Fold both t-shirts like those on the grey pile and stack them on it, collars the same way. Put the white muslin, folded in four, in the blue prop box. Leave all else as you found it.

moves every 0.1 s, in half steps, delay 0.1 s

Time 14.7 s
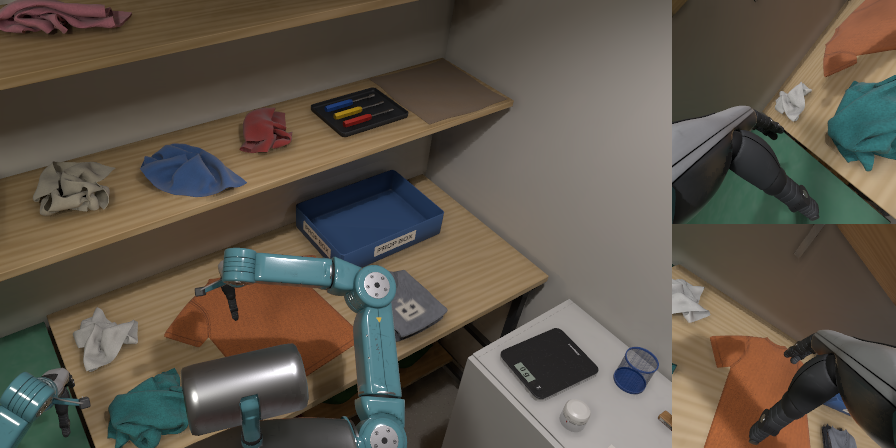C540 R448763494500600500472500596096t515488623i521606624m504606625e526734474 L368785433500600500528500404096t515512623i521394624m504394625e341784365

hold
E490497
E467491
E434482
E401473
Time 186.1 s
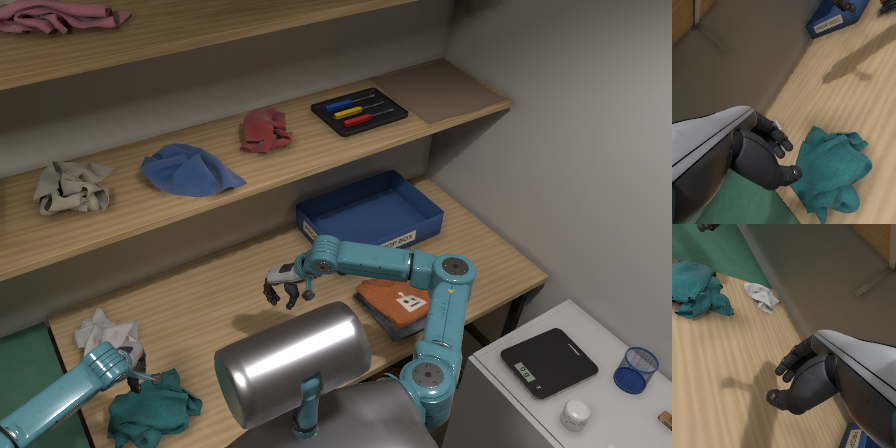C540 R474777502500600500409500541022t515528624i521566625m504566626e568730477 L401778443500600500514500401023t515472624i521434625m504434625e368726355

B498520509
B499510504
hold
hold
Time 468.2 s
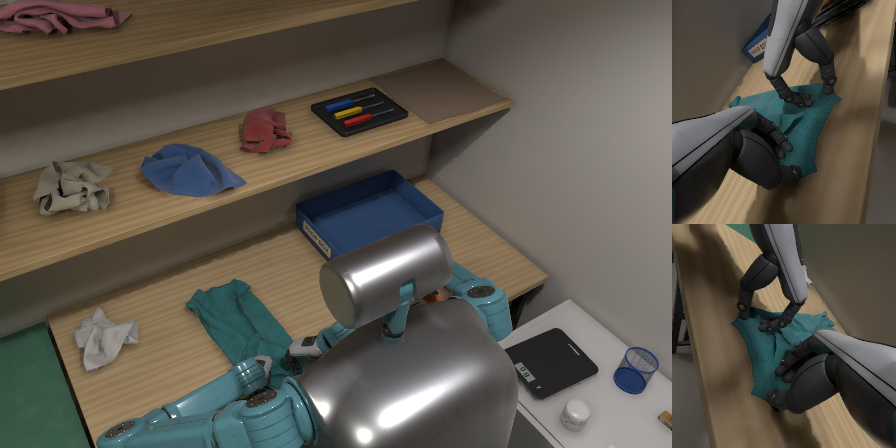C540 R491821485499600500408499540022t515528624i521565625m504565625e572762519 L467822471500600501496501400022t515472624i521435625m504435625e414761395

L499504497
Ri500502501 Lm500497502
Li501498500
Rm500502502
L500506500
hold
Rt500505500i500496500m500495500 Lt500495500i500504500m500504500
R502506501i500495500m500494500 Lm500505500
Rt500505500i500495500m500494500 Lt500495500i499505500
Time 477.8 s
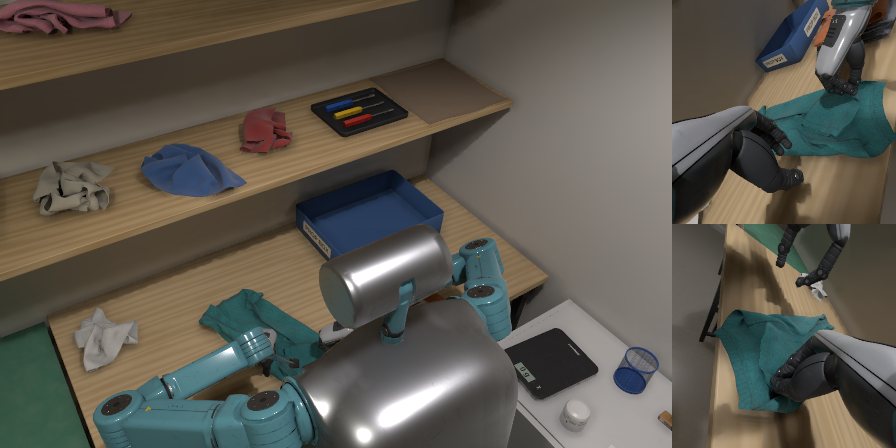C540 R510819495501600500401501513000t514542624i521547625m504550626e599754521 L470800474500600500501500400033t515477625i521429625m504429625e412753404

Rt503513493i499497497m500501497 L510506499500496500500t501490498i500506499m500503499
R504502500t500491500i501512501m499512499 L513508499500496500500t500497500i500502500m500501500
R504502500t499483500i501516501m498517500 L515510498500494500500t501491498i500506499m500504499
R504502500t501481501i500517501m499516501 L518512497502494501500t500503500i500499500m500501500
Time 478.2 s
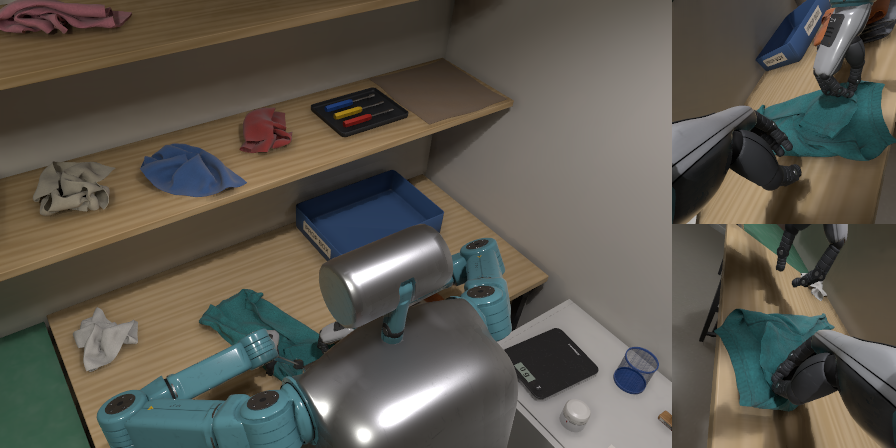C540 R511819495501600500401501513001t515539623i521554625m505557624e600754521 L472801474500600500504500400024t515471624i521433625m504431625e413755406

R504500500t500489500m500508500 L518512497502494501500
R504500500t500497500m500502500 L515510498500494500500t499505501
R504500500502500501500i500501500m500499500 L514510500500494500500
R504502500 L514510500500494500500
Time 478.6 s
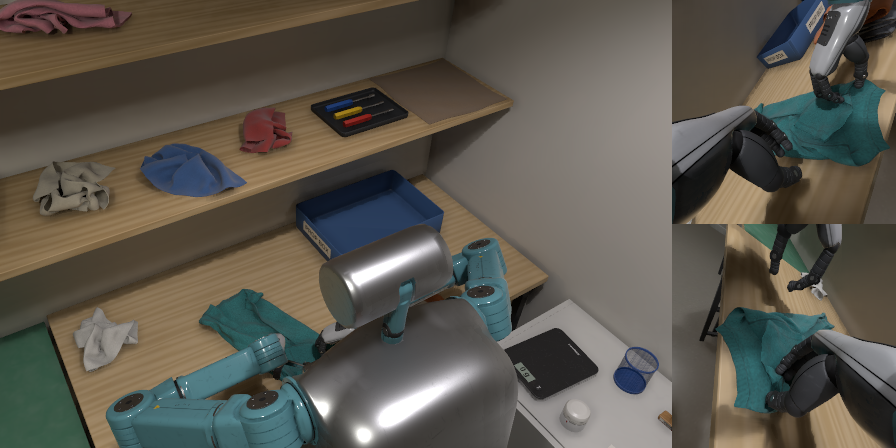C540 R511819495500600500401500513028t515525624i521568626m504568625e601754521 L476804473500600501508501400026t515474624i521433625m504432625e415759408

Rt500501500 L513508499
L508504498500498500500
hold
hold
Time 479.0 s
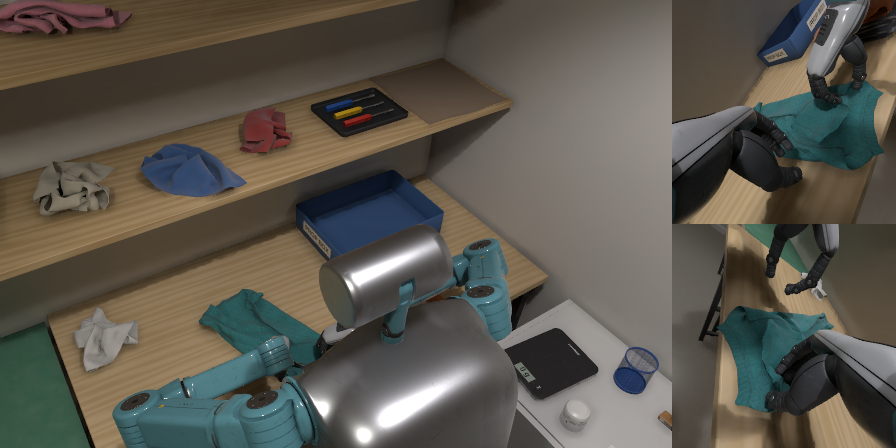C540 R512819495500600500401500513027t515526624i521568626m504568625e601754521 L478805473500600501511501401027t515474624i521432625m504432625e417761410

hold
R503492499499502502500 L510506499500496500500
R504486500499504502500 L523512498502492501500
R508482503500506500500 L534516495503490499500
R508480503500506500500 L538516496503490499500
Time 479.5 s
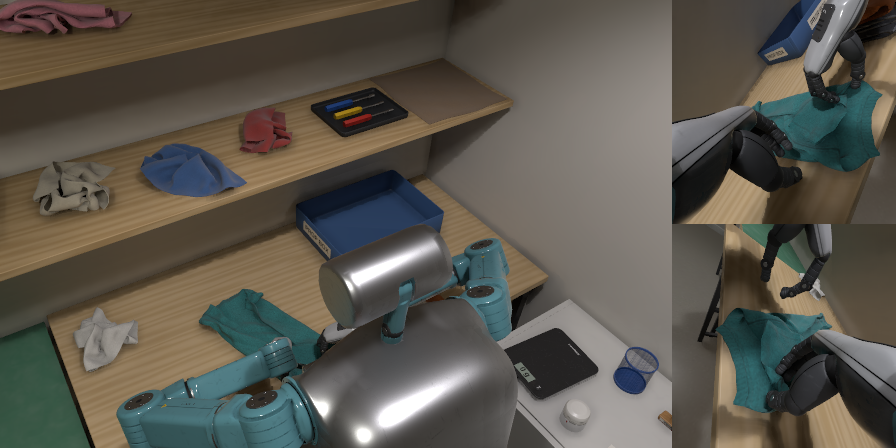C540 R512818495499600500401499514027t515526624i521568626m504568625e602754521 L480806473500600501514501401027t515474624i521432625m504432625e419763412

R507478500500506500500 L539518494502488501500
R507478500500506500500 L536516495502490501500
R508480503 L523510498502494501500
R506484502498504499500
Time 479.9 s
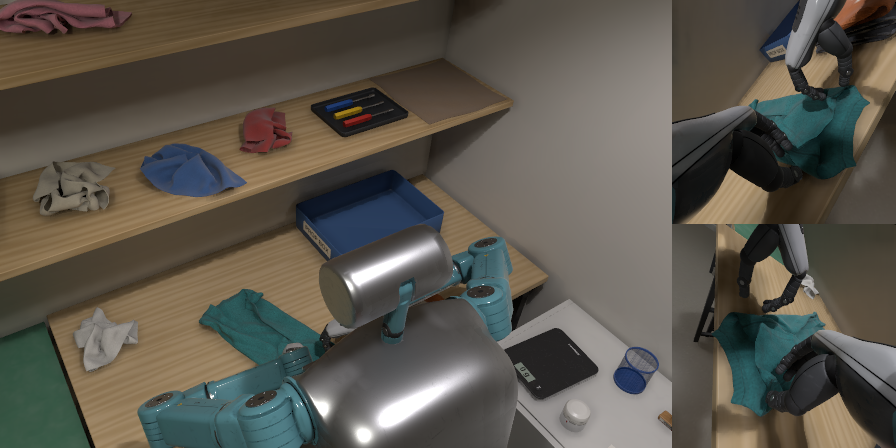C540 R514813495499600500402499519027t515526624i521568626m504568625e604752521 L488810472499600503522503402027t515474624i521432625m504432625e427771417

R502490501 L500500500
R500496500
hold
hold
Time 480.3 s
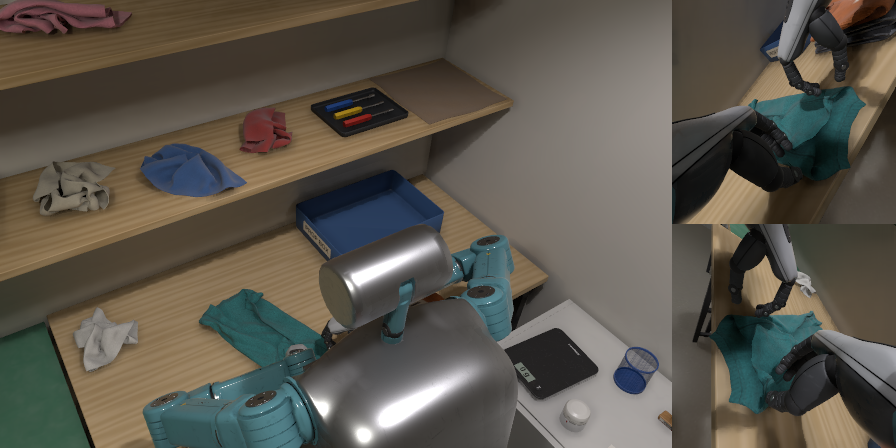C540 R515811496500600499402500521027t515526624i521568626m504568625e605751521 L489810472499600503522503403027t515474624i521432625m504432625e428772418

R499500502 L499500502 B499500500
R496500507 L496500507 B496500500
R493500512 L493500512e493490503 B493500500
R489500514 L490500515e492488505 B491500500
R485500519 L488500519 B489500499
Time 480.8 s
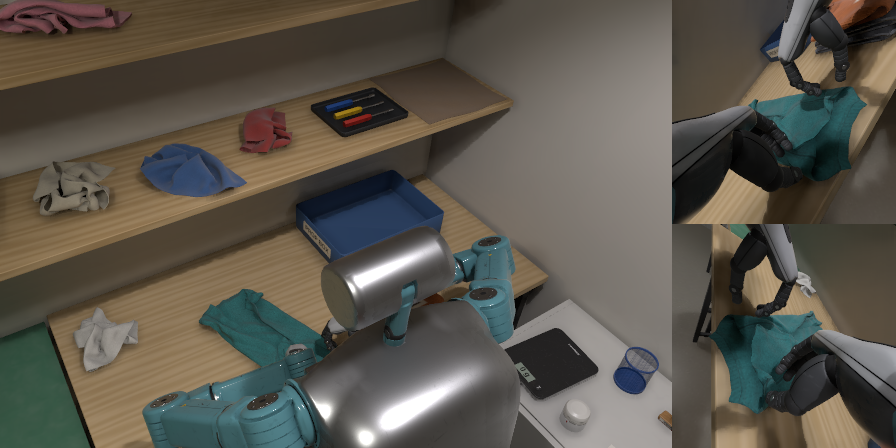C540 R515811496500600499402500521027t515526624i521568626m504568625e605751520 L489810472499600503522503403027t515474624i521432625m504432625e428771417

R485500524e489490507 L484500521 B487500499
R486500522e489488507 L484500521 B486500500
R487500520 L487500520 B487500500
R488500519 L488500519501498498500 B490500499
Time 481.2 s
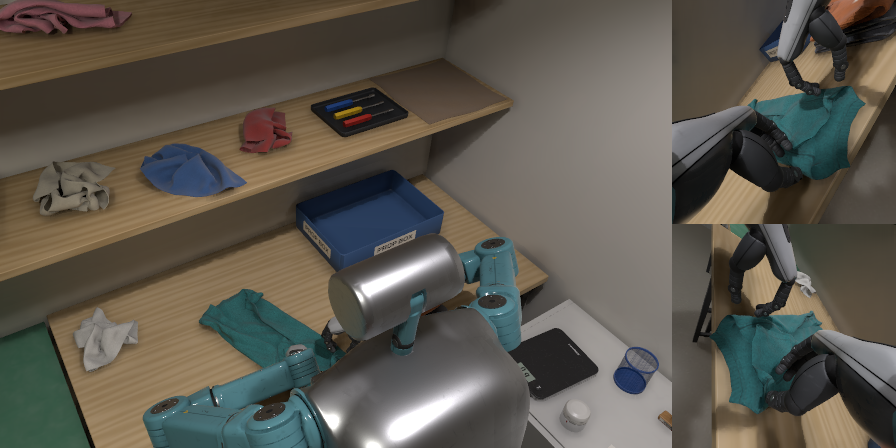C540 R515811495500600499402500521027t515526624i521568626m504568625e606749516 L489810471499600503522503403027t515474624i521432625m504432625e430769413

R490500515 L490500515 B492500499
R495500508 L494500510500500500500 B495500500
R498500503
hold
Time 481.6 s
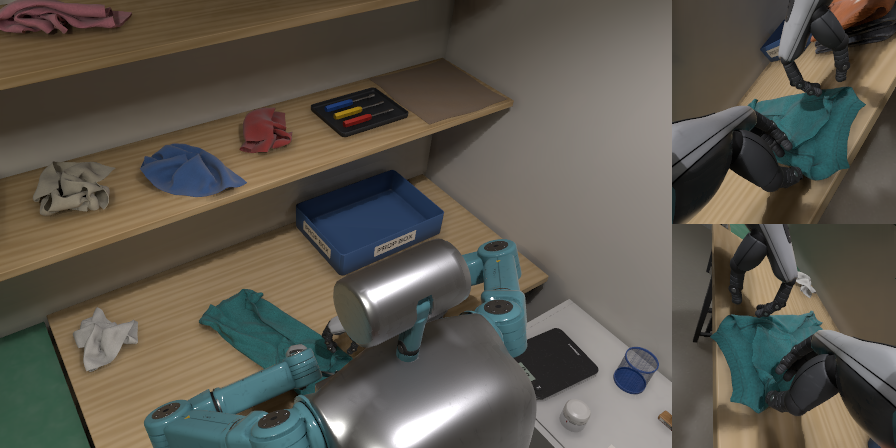C540 R515811495500600499402500521027t515526624i521568626m504568625e607748514 L489810472499600503523503403027t515474624i521432625m504432625e431768410

hold
L500500500
hold
hold
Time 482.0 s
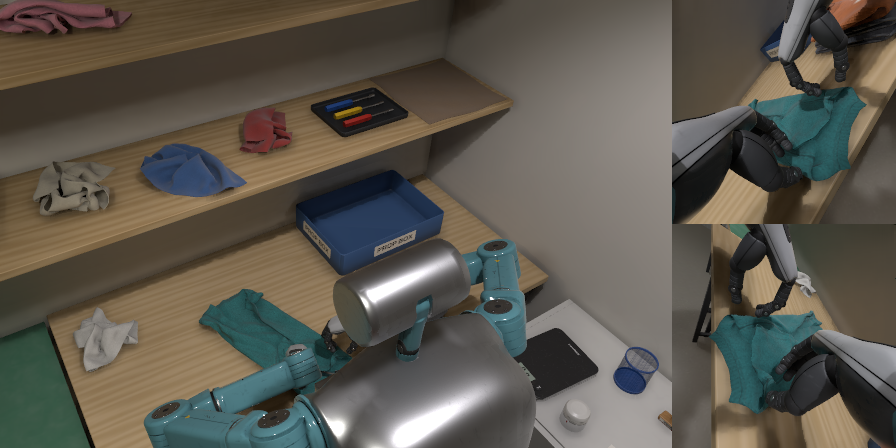C540 R515811496500600499402500521027t515526624i521568626m504568625e607748514 L489810472499600503523503403027t515474624i521432625m504432625e431768410

hold
R501502498500492500500i500498500 L500500500500508500500t500499500i500501500m500501500
R500504496500486500500t500504499i500496499m500499499 L501502498500514500500t500496499
R500504496500482500500t500501500i500499500m500499500 L501504498500520500500t500499500
R500504496500478500500t500503500i500498500 L501504498498522499500t500497500
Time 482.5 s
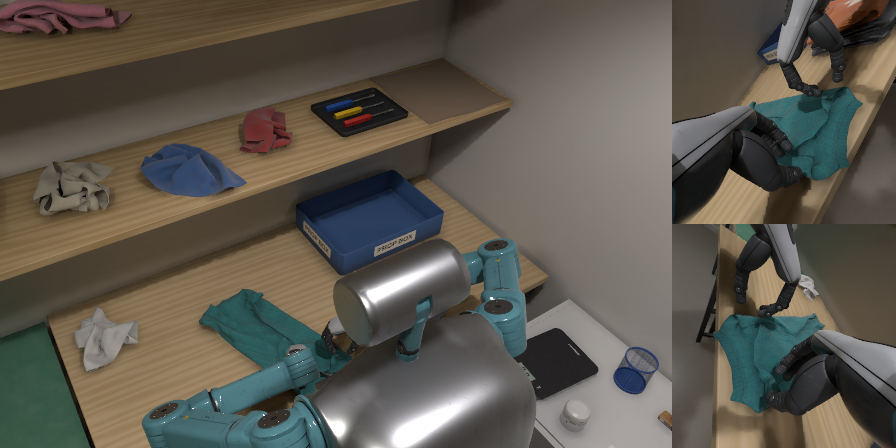C540 R515812495500600499401500516025t515527624i521566625m504567625e607748514 L489810472499600503518503402025t515473624i521433625m504433625e430767409

R501506494500476500500t501505499i500496499m500498500 L501504498498524499500t501494499i500503500m500501500
R501506491500474500500t500499500i500501500m500499500 L501504498500526500500t501490497i500506498m500503499
R500506493500474500500 L502504497500528500500t500503500i500499500m500500501
R501506494500474500500m500501500 L499504497499528502500i500497501m500499501
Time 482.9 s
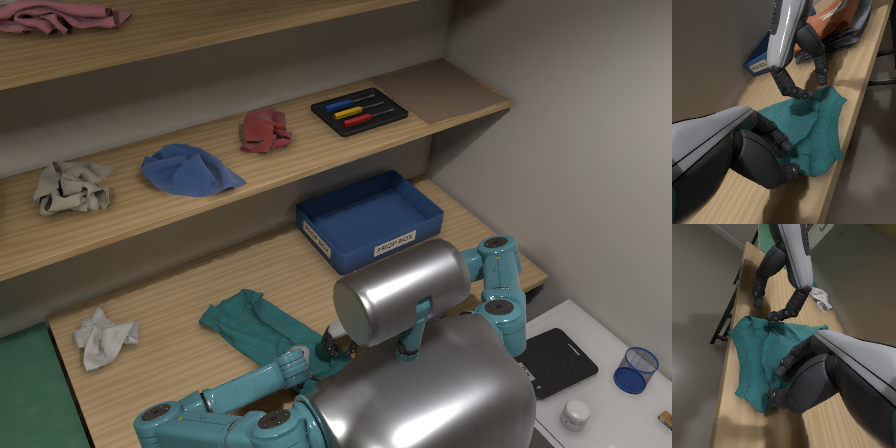C540 R515813494500600500400500498019t515531623i521563625m504566625e607745515 L490811471500600502500502400016t516466623i521436624m504434625e427764406

R501506494500472500500 L501504498498528499500t499507502
R501508491500472500500 L501504498498528499500
R501506491500472500500 L501504498498528499500e485476498
R503506492500472500500 L502504497498528499500
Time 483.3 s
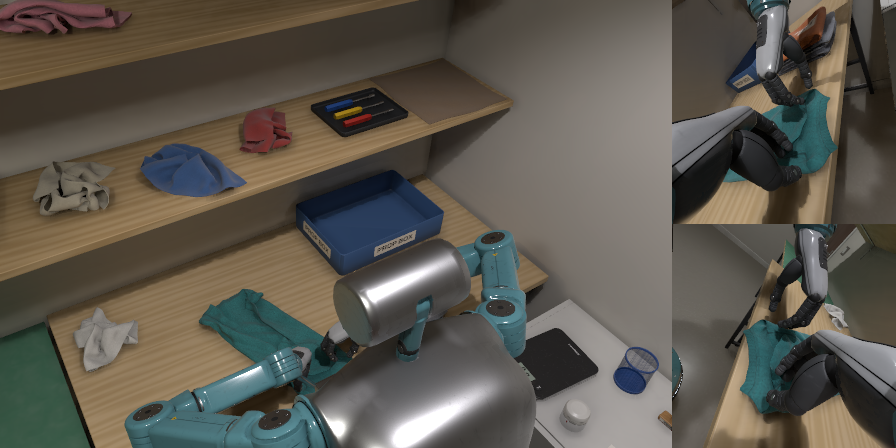C540 R515814492500600500402500478024t515527624i521566625m504567625e605743516 L490812471500600502479502402024t515473624i521433625m504433626e424761404

R503506492500472500500e481482507 L501502498500528500500
R500506493500474500500 L501504498500526500500
R500506493500476500500 L499504497497524501500
R501506494500478500500 L499504497497522501500
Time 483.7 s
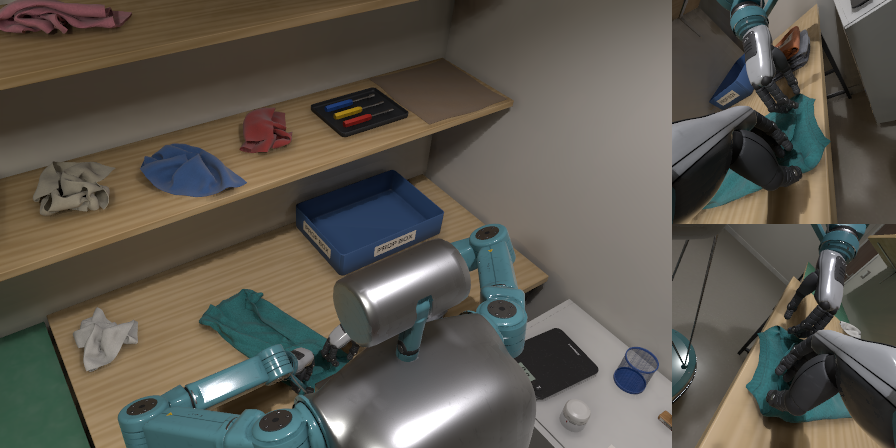C540 R516815491500600500409500459024t515527624i521566625m504567625e601740517 L490813470500600501459501409024t515473624i521433625m504433626e422756404

R503506495500480500500 L501502498500520500500
R500504496501482498500 L501502498500518500500
R500502496
R501502498500496500500 L500500500500504500500
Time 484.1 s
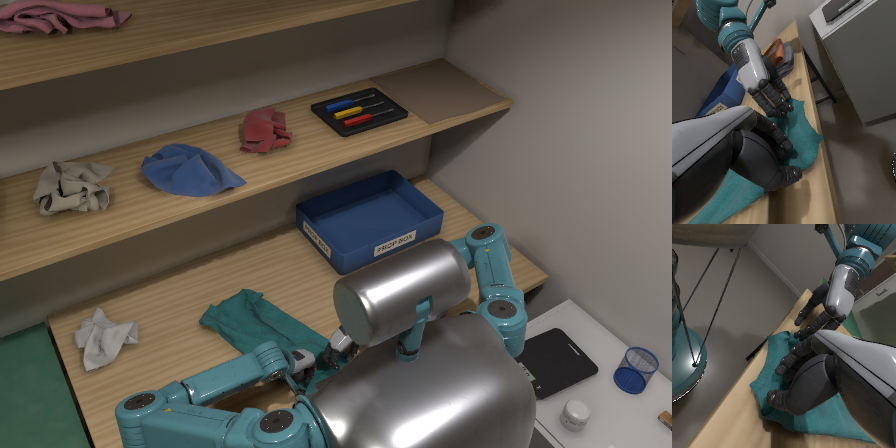C540 R516817489500600500416500446024t515527624i521566625m504567625e599740517 L490814470500600500446500416024t515473624i521433625m504433626e421753405

L502500501
R500500500
hold
hold
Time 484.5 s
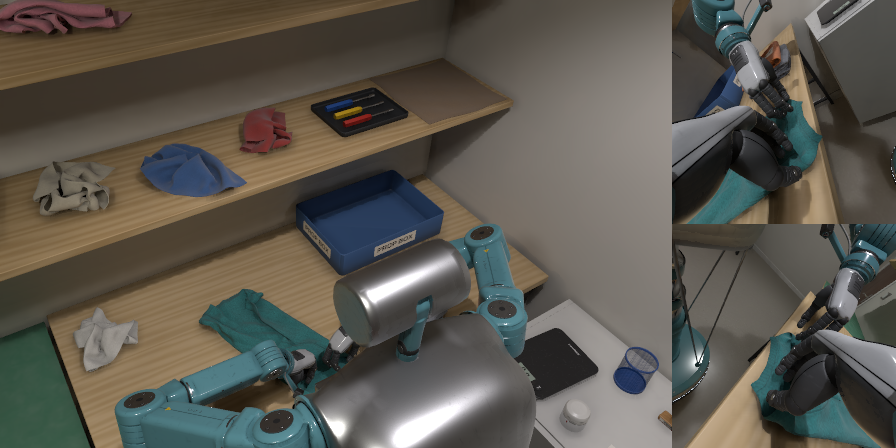C540 R516817489500600500417500444024t515527624i521566625m504567625e599740517 L490814470500600500444500417024t515473624i521433625m504433626e420753405

R495500497500498500500t500498500i500502500m500502500 L487494499500498500500
R492500495500494500500 L471488501500494500500
R489500491500492500500i500502500 L460484501500494500500
R488500490500492500500 L454482502500494500500
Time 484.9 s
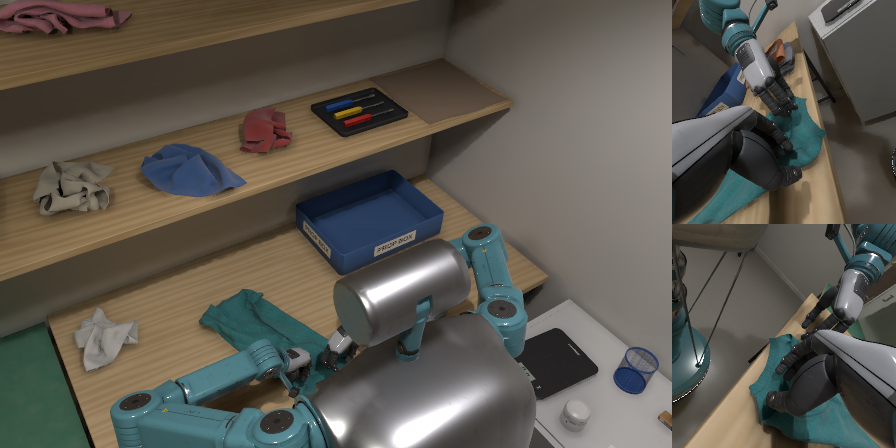C540 R515817488500600500419500442027t515526624i521568625m504568625e598740517 L486812470500600500446500416024t515473624i521433625m504433626e419751404

R487502487500490500500 L451480502500492500500
R486502489500490500500 L450480501500492500500
R486500489500490500500 L448480500498492499500e485470472
R486500489500490500500 L447480502498492499500e486470473
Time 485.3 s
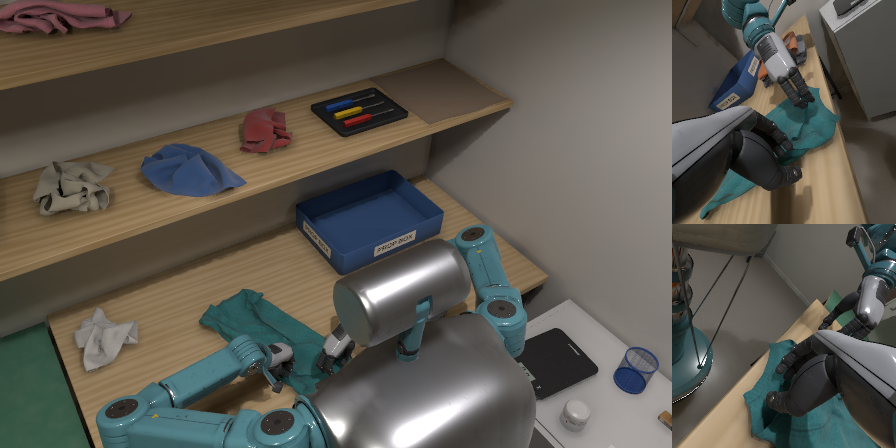C540 R512817486500600500423500436028t515526624i521569625m504569625e594741518 L476808470500600500451500413024t515473624i521433625m504433626e416747397

R486502489500490500500 L450482501500492500500e488474474
R488502490500490500500 L454482502500492500500
R489500491500492500500 L458484502500494500500
R491500492500494500500 L466486502500494500500
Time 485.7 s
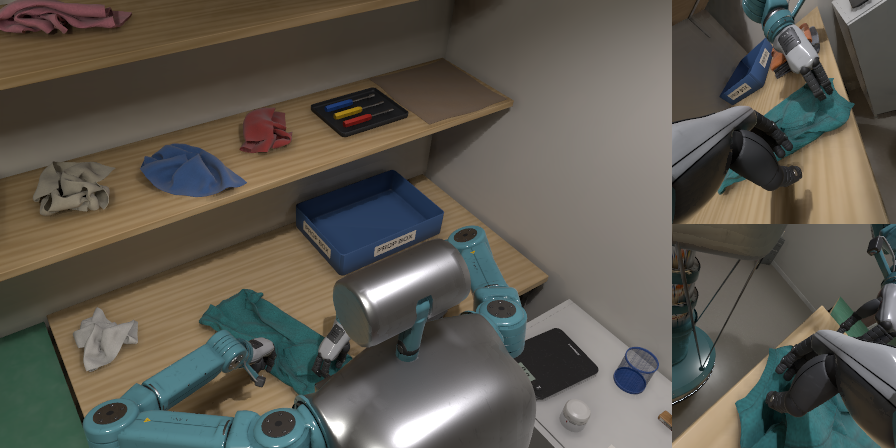C540 R509817484500600500428500431028t515526624i521569625m504569625e589742518 L465804470501600500456500410024t515473624i521433625m504433626e413741392

R494502494500496500500 L478492501
hold
R500500500
hold
hold
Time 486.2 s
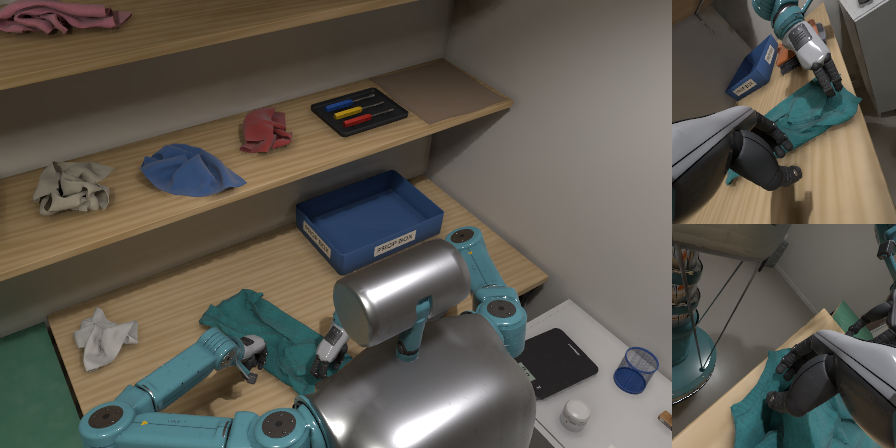C540 R508817483500600500430500429028t515526624i521569625m504569625e587743518 L462802471501600500458500409024t515473624i521433625m504433626e413739389

hold
R499508502
R499516502
R497518501
R497518501
R499520502
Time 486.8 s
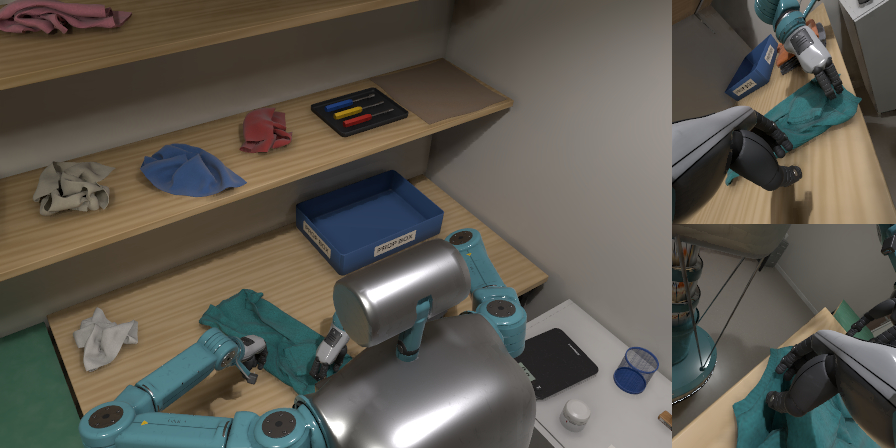C540 R508820483500600500430500429028t515526624i521569625m504569625e587745517 L462802471501600500458500409024t515473624i521433625m504433626e413739389

R499518502
R499514502
R501512503t500500501
R501508503t500500501
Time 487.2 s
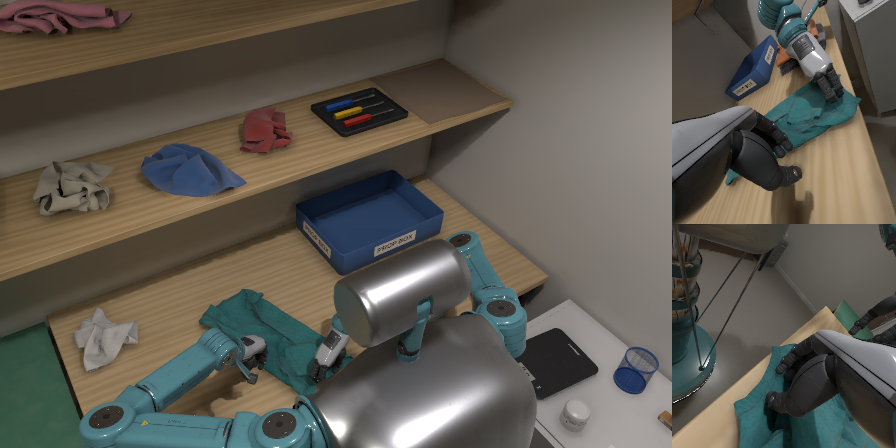C540 R507822483500600500430500429028t515525624i521568625m504568625e586746517 L462802470500600500458500409024t515473624i521433625m504433626e413739389

Rm500501501
R502506501i500501500
hold
hold
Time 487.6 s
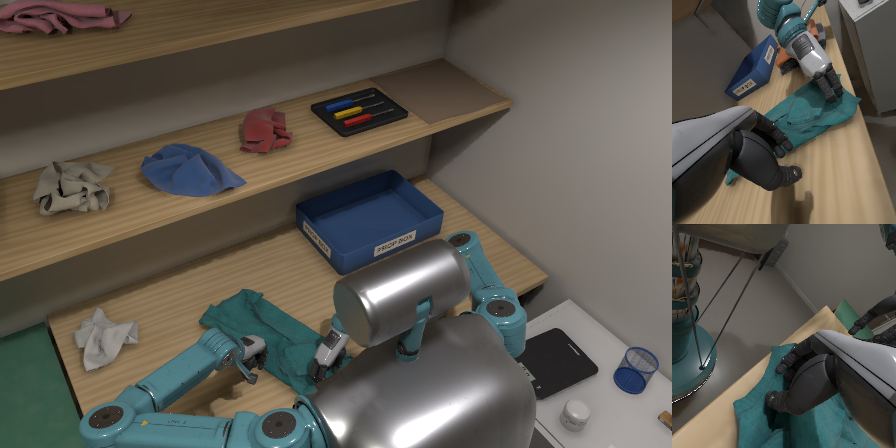C540 R507822483500600500430500429028t516526625i521569625m504569625e586746517 L462802470501600500458500409024t515473624i521433625m504433626e413739389

Rt499499500
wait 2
Rt499505500i500496500m500495500
hold
Ri500495500m500495500
R500506500t500505500i500495500m500495500
R500504500t500505500i500495500m500495500
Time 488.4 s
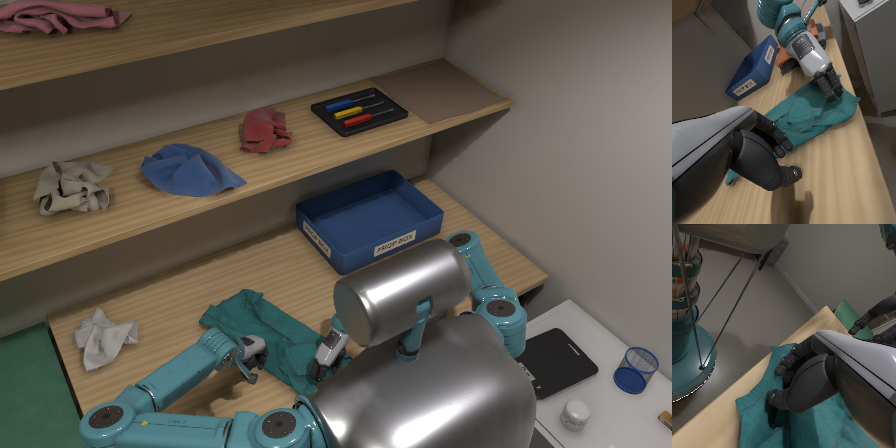C540 R507822483500600500429500429021t515528625i521565625m504564625e586746517 L462802470501600500458500409024t515473624i521433625m504433626e413739389

Rt500506500i500495500m500495500
Rt500506500i500495500m500495500
R500506500t500506500i500495500m500495500
Rt500506500i500495500m500495500
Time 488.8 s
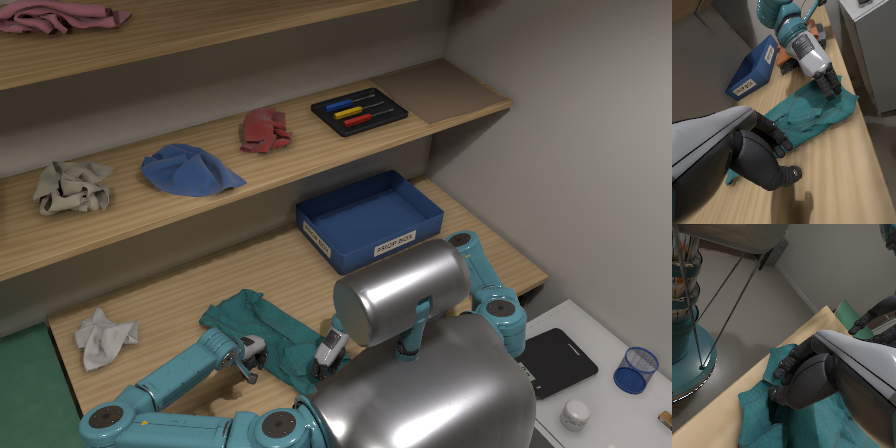C540 R507822483500600500430500429010t515533625i521558625m504558625e586746517 L462802470501600500458500409024t515473624i521433625m504433626e413739389

Rt500507499i500495500m500495500
R503506499t500507499i500494500m500494500
Rt500508499i500494499m500494499
Ri500493498m500494499
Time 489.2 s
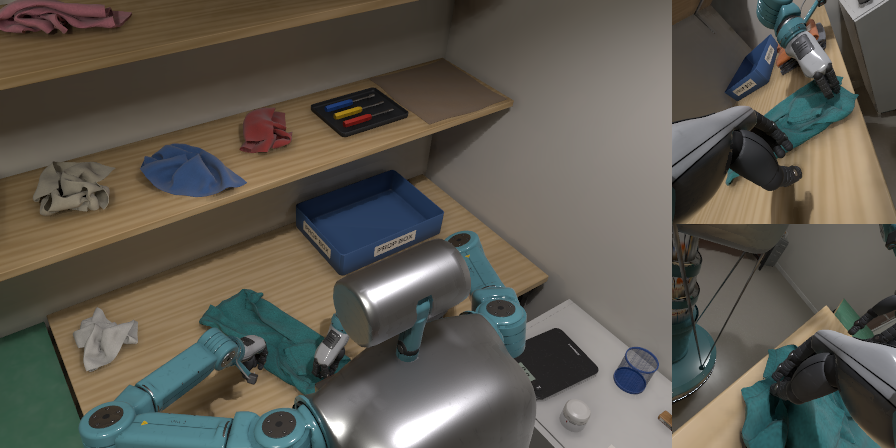C540 R507822483500600500430500429000t515539625i521553626m504552626e586746517 L462802470501600500458500409024t515473624i521433625m504433626e413739389

Rt502516494i499490496m500495497
Rt504529487i497481491m501490494
Rt505538480i496475487m501487492
hold
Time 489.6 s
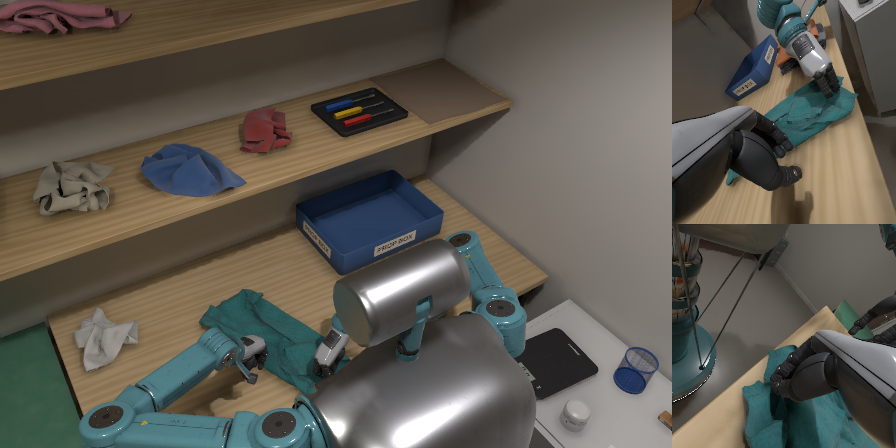C540 R507822483500600500430500429000t514541625i522550626m504549625e586746517 L462802470501600500458500409024t515473624i521433625m504433626e413739389

Rt505536481
Rm499487493
hold
R502506501
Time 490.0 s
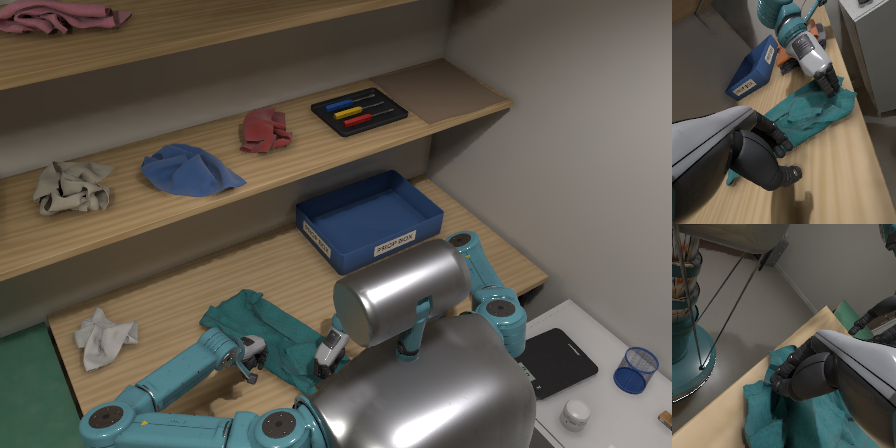C540 R507822483500600500430500429000t513542624i522549625m505550626e586746517 L462802470501600500458500409024t515473624i521433625m504433626e413739389

hold
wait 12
R499498502498500499500
R499488502
R496480502498500499500
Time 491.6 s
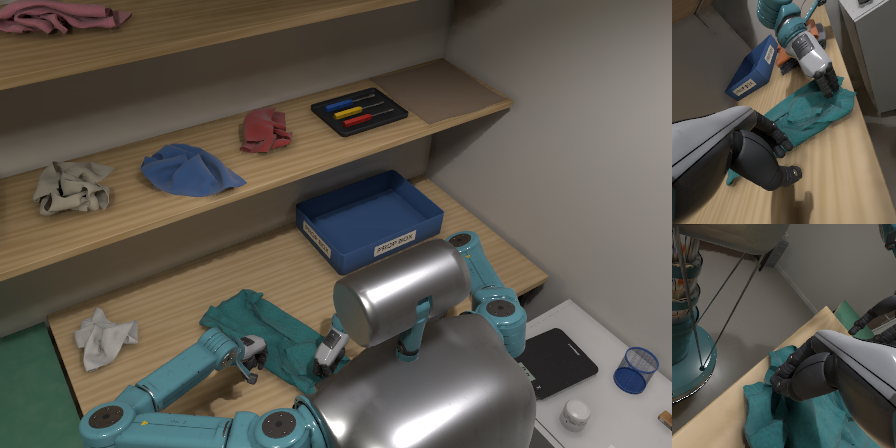C540 R507821483500600499430500429000t513542624i521548625m503550625e586746517 L462803470501600500458500409024t515473624i521433625m504433626e413739389

R496474502497500498500
R494470501497500498500
R496470502497500498500
R494470501495500497500
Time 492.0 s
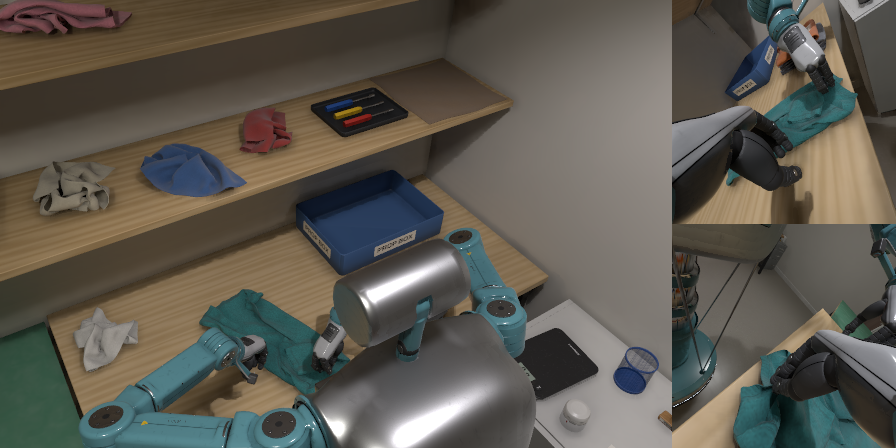C540 R506816483502600498430499429000t513542624i521548625m503550625e586744517 L462802470501600500458500409024t515473624i521433625m504433626e413739389

R494468501495502497500
R492468502495502497500
R494470501493502496500
R494470501
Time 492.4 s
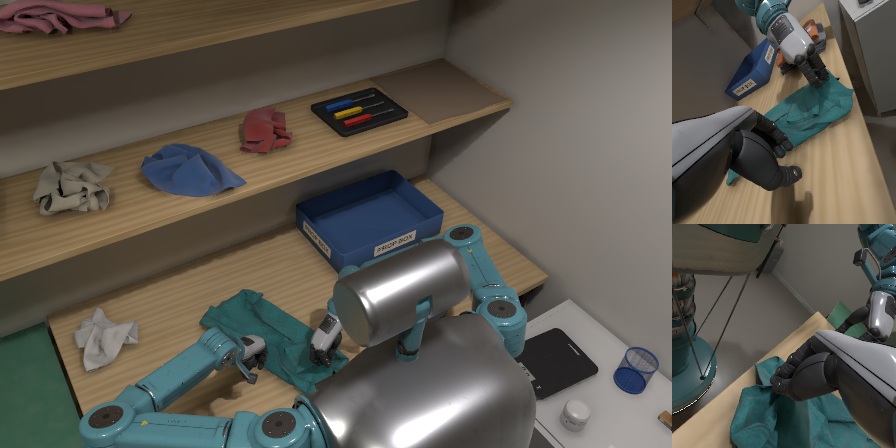C540 R505809484504600494429498430000t513542624i521548625m503550625e586741518 L462802470501600500458500409024t515473624i521433625m504433626e413739389

R494474501495502497500e493482503
R496476500e492484502
R496480500497500498500
R496488500497500498500
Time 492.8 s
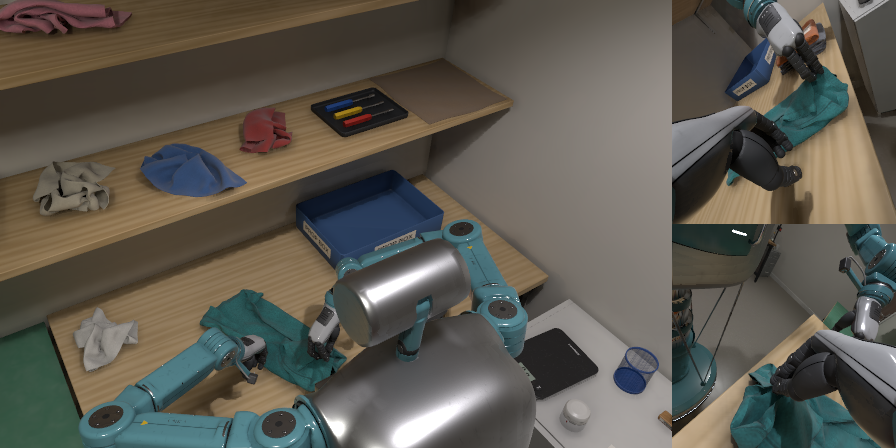C540 R504803484506599491428498430000t513542624i521547625m503550625e585738518 L462802471501600500458500409024t515473624i521433625m504433626e413739389

hold
R500500500
hold
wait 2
R496488500498502499500
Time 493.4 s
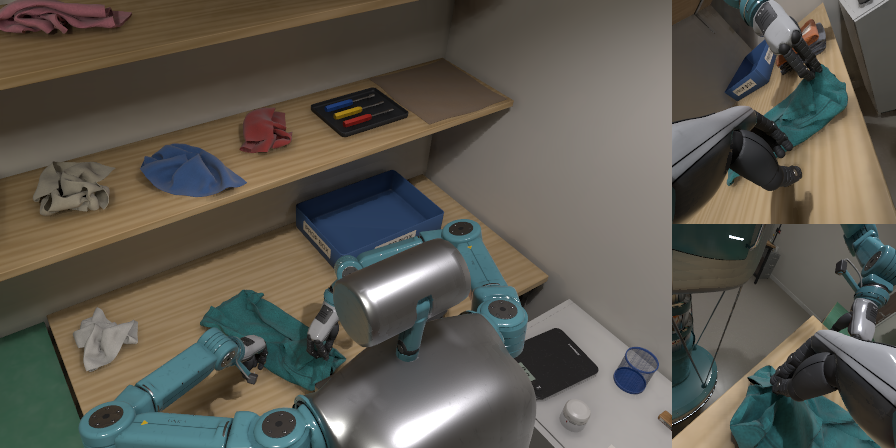C540 R504802484507599489428497430000t513542624i521547625m503550625e584738518 L462802470501600500458500409024t515473624i521433625m504433626e413739389

R494476499495502497500
R491468499494502494500
R491466499493504493500
R488462500492504495500
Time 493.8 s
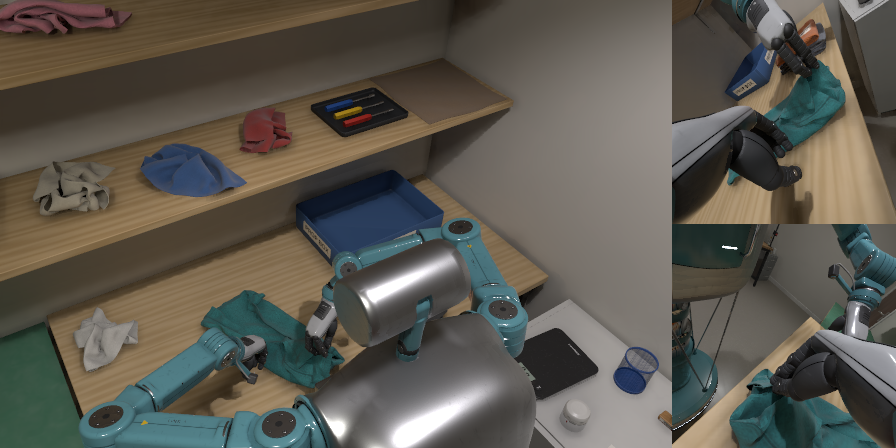C540 R503798483509599487428497431000t513542624i521547625m503550626e583737518 L462802470501600500458500409024t515473624i521433625m504433626e413739389

R488460500492504495500
R487458499492504495500
R487456499491504492500e483478501
R487454499491504492500e481476500
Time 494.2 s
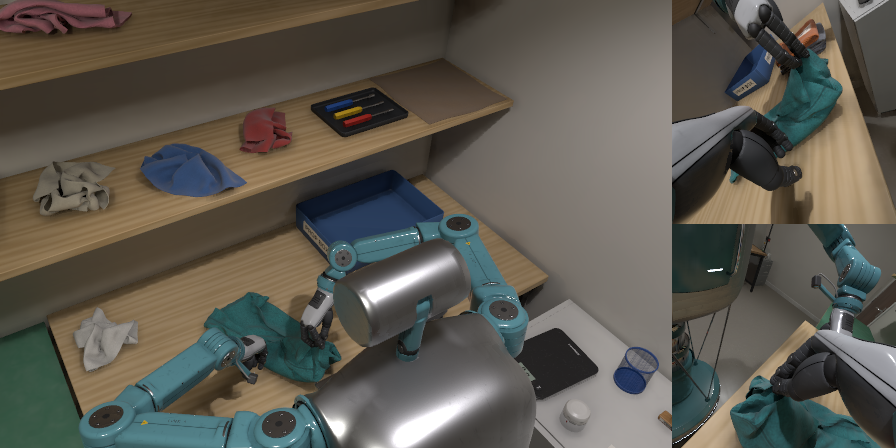C540 R501790483512597480425496434000t513542624i521547625m503550626e581734519 L462802471501600500458500409024t515473624i521433625m504433626e413739389

R487454499491504492500e484480499
R488456497490504494500e482482498
R488456497490504494500i497480489
R486456496493504493500
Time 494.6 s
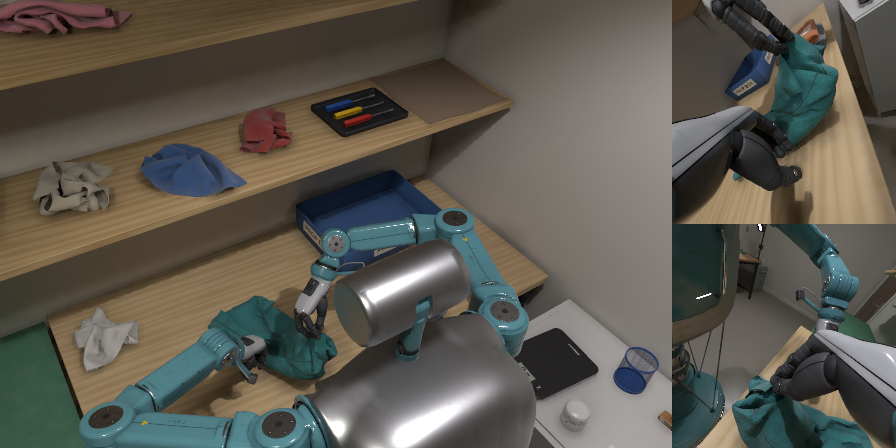C540 R498780482517595473423496436000t512542624i521547624m503550626e577729518 L462802470501600500458500409024t515473624i521433625m504433626e413739389

R487460499493504493500
R487462499493504493500
R489464498493504493500
R490468496494504494500
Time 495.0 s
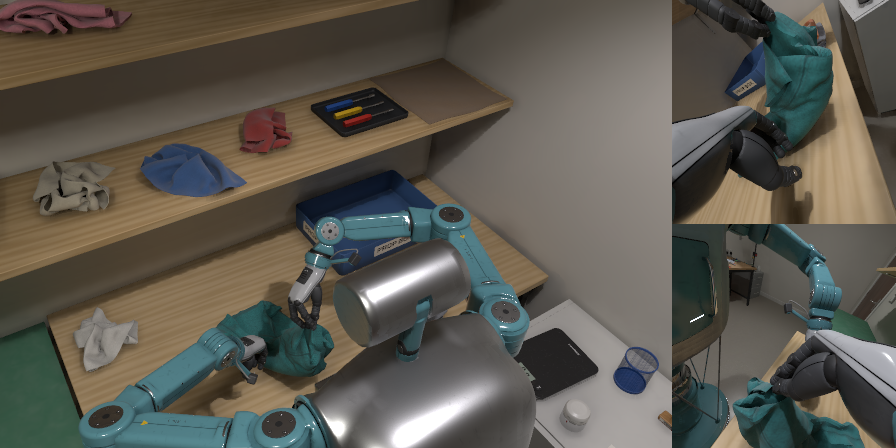C540 R495771481521592467421496438000t512542624i521547624m503550626e573726518 L462803470501600500458500409024t515473624i521433625m504433626e413739389

R492472497495502497500
R497484498497502498500
hold
R500500500
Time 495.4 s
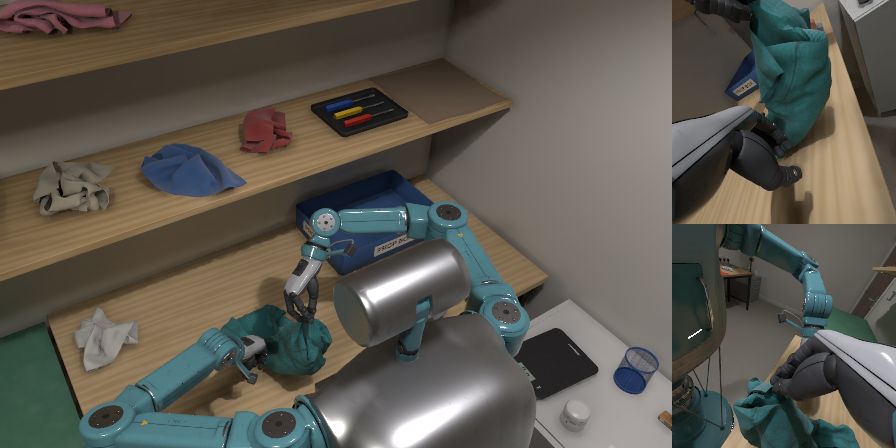C540 R494765481523590464420496440000t512542624i521547624m503550626e571724517 L462802470501600500458500409024t515473624i521433625m504433626e413739389

hold
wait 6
R499506502498498499500 L487498506
R500512504 L474498512500498500500
R500516504499498497500 L466496516500496500500
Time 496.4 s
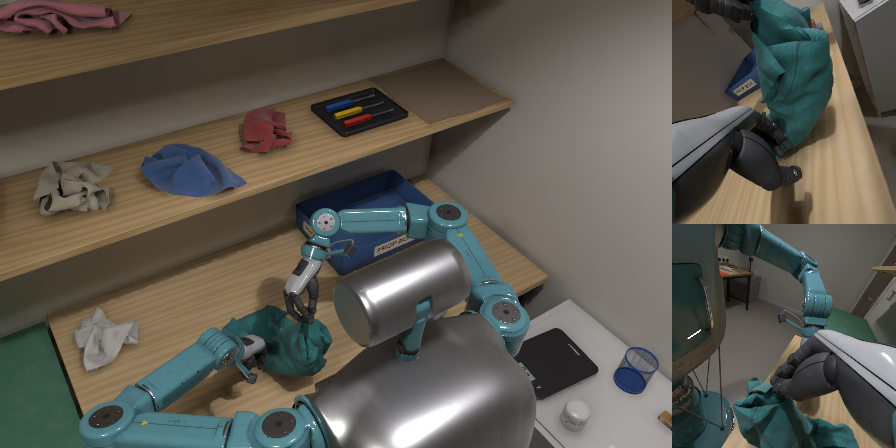C540 R494765481523590463420496440000t512542624i521547624m503550626e571725517 L461802471501600500458500409024t515473624i521433625m504433626e413739389

R501518506500498496500 L463496517500494500500
R502520504500496496500 L458496518
R501520503499496497500 L454496521502496501500
R500520504498496496500e488504497 L454494521502494501500
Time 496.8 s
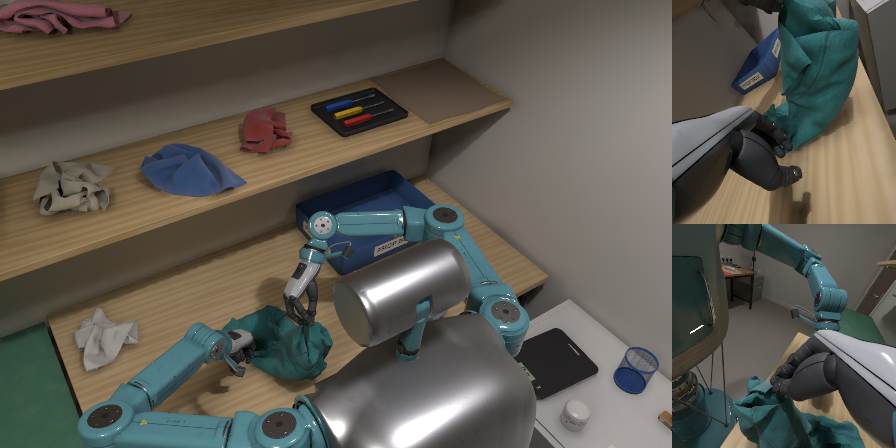C540 R494769482526589464421498438000t512542624i521547624m503550626e570727517 L453802474501600500461500408024t515473624i521433625m504433626e412738389

R500520504498496496500 L455494519499494502500
R500518504499496497500 L457496520499494502500
R501518506 L459496519
R501516506499498497500 L463496517500496500500
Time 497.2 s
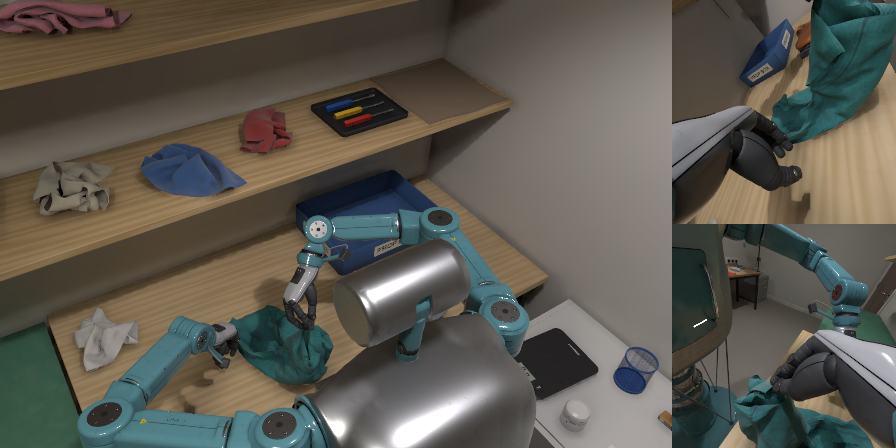C540 R494774483530588463423499436000t512542624i521547624m503550626e567728516 L443801479500600500465500406024t515473624i521433625m504433626e412737390

R501514503499498497500 L470496514
R500508500 L483498508502498501500
hold
hold
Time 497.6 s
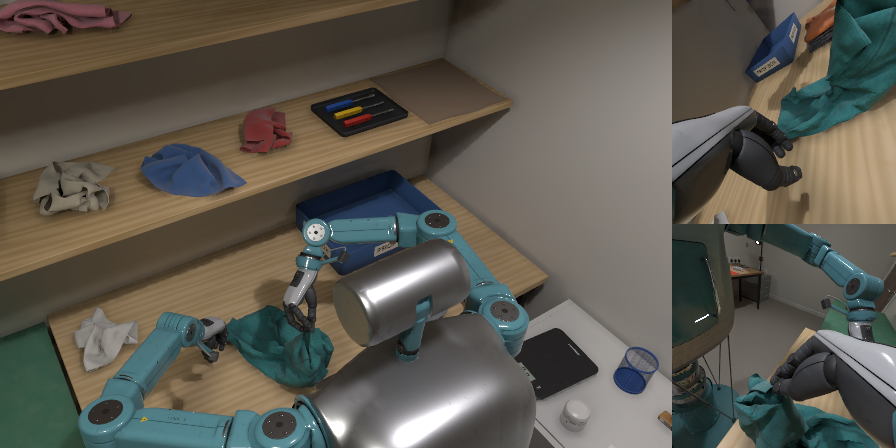C540 R494776483531588464424500435000t512542624i521547624m503550626e566730516 L437800482500600500467500406024t515473624i521433625m504433626e413737391

hold
hold
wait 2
B506500500
B518500500
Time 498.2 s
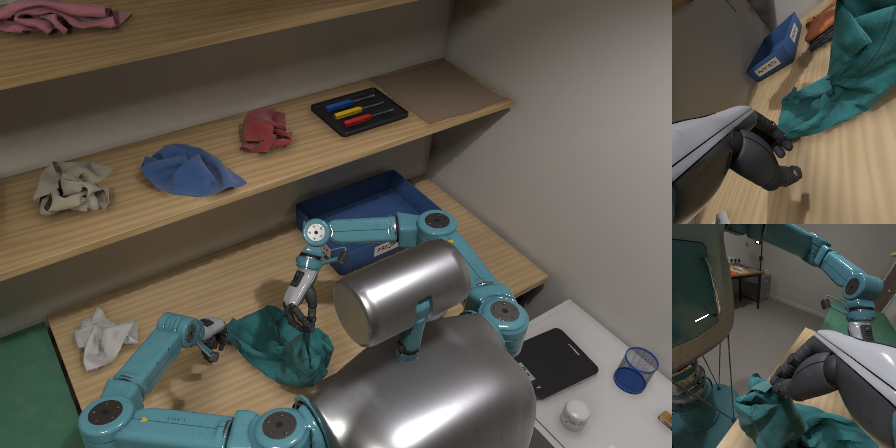C540 R494776483531588464424500435000t512542624i521547624m503550626e566730516 L437800482500600500467500406024t515473624i521433625m504433626e413737391

B527500500
L497504505498500499500 B526500500
B514500500
L503496495
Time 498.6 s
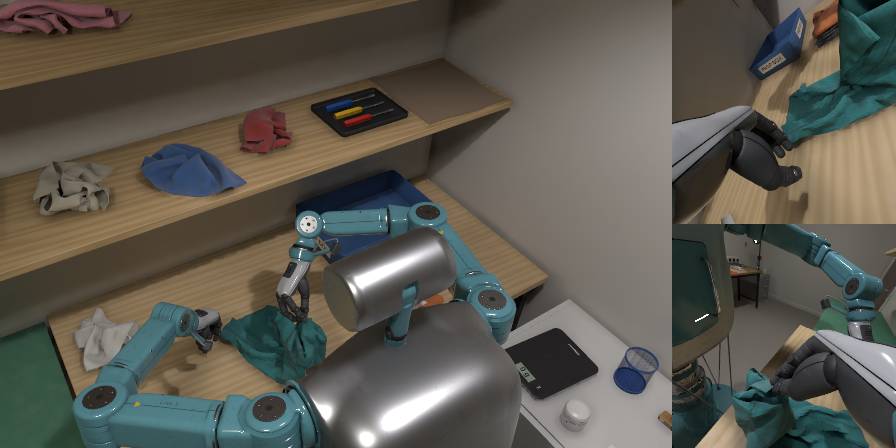C540 R489777492531588463424500435000t512542624i521547624m503550626e561730524 L432800490500600500467500406024t515473624i521433625m504433626e408737399

hold
hold
hold
hold
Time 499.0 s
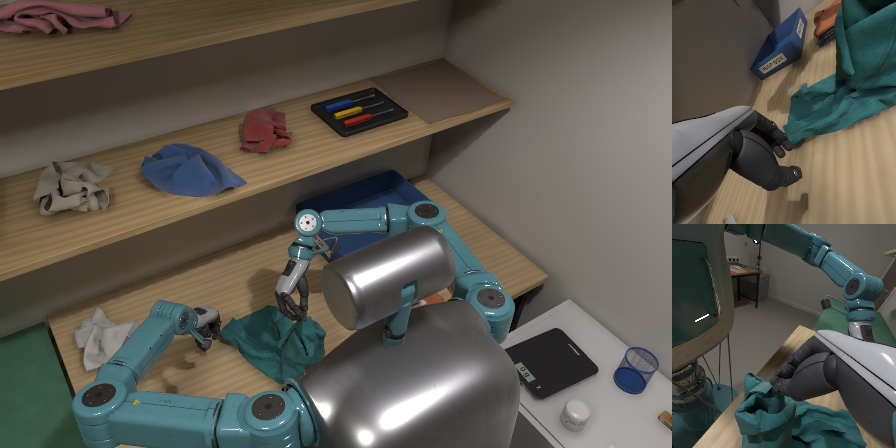C540 R489776492531588464424500435000t512542624i521547624m503550626e561730525 L432800490500600500467500406024t515473624i521433625m504433626e407737399

hold
R500500500
hold
hold
